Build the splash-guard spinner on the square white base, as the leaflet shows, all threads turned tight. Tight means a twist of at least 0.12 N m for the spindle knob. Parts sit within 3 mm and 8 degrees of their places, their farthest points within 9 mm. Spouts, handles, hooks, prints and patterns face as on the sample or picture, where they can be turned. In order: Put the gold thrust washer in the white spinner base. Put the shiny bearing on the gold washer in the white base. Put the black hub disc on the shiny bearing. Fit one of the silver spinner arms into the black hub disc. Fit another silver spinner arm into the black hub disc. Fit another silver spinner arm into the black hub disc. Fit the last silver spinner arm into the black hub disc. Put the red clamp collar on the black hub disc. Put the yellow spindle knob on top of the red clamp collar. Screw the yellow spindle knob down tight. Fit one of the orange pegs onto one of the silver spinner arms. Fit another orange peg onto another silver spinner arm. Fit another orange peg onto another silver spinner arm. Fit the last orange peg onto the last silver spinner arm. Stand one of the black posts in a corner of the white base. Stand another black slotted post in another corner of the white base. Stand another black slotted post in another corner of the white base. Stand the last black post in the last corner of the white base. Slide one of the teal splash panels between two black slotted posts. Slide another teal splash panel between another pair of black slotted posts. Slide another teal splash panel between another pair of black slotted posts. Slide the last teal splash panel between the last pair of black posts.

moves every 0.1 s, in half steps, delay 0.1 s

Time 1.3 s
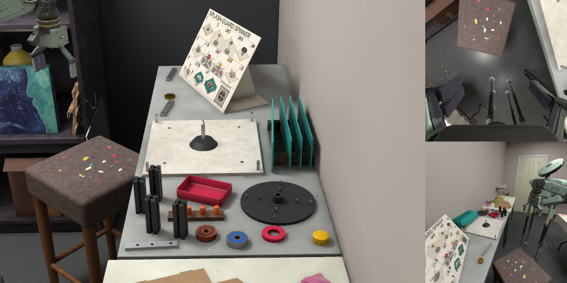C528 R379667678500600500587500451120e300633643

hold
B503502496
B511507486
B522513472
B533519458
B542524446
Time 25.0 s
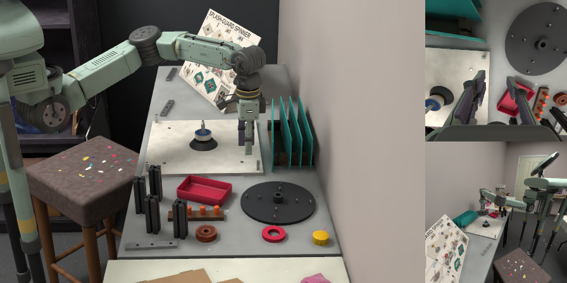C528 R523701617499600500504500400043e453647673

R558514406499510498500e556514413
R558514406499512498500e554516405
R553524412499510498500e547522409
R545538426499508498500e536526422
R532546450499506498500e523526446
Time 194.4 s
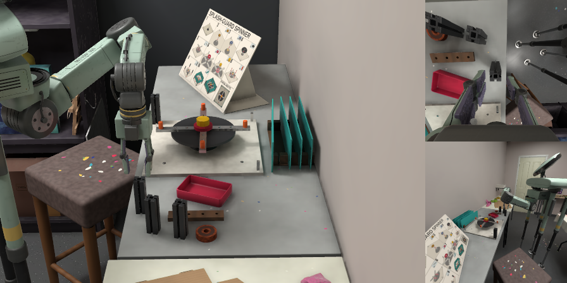C528 R448696585500600500400499504043e435640674

R502546499
R500554500
R498548501
R500532500500500500460e502508501
R500516500500500500460
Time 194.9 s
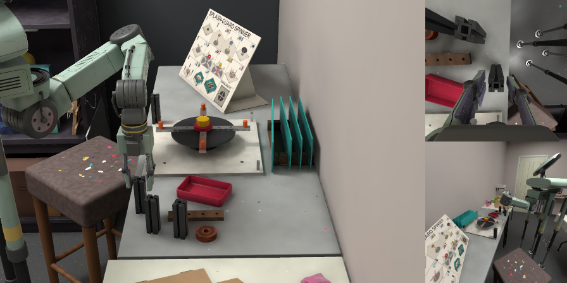C528 R448707585500600500400500504043e437644674

R500506500500500500460
R500502500500500500464
R500500500
hold
hold
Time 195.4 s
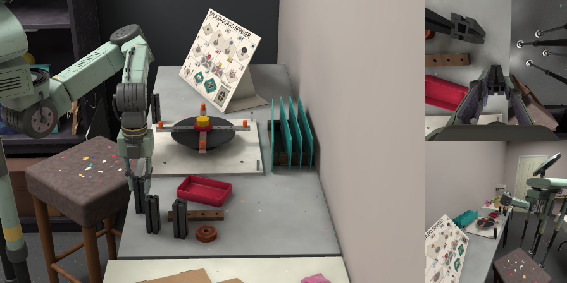C528 R448708585500600500400500504027e437644674

R500484500
R500464506
R500446531
R501440560500498500500
R502446586e422504566
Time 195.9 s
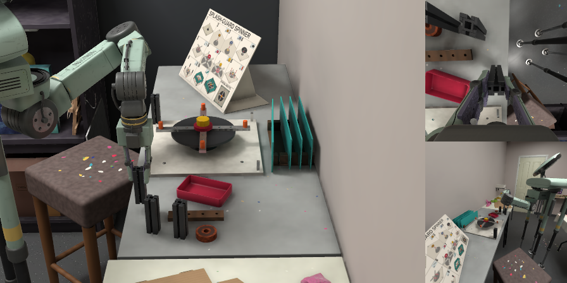C528 R448698591500600500400500503027e431643679

R500458603501498502500e409514571
R500468612501498502500e402524569
R502472609e402524561
R502472611502498499500e390498545
R502478609502496499500e388492538
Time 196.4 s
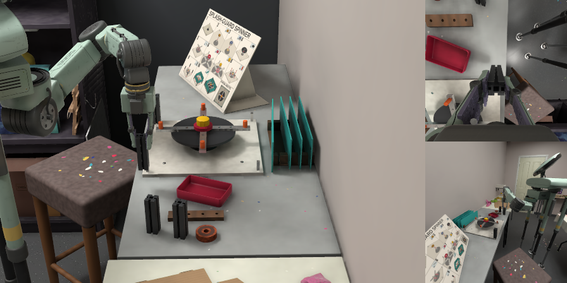C528 R448690615500600499400500502027e411647693

R499508583e409488522
R499540552e440498514
R500546525e472504505
R500532508
R501516502
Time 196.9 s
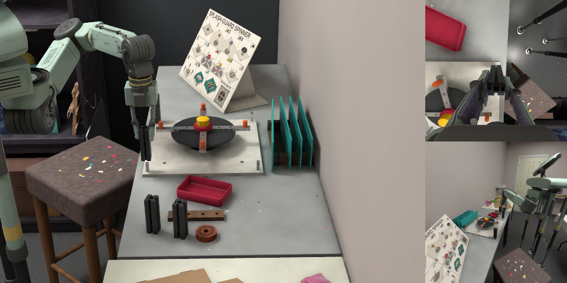C528 R448695631500600500400500500027e390647699

hold
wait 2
R500504500
R500510500
R500516500
R500516500
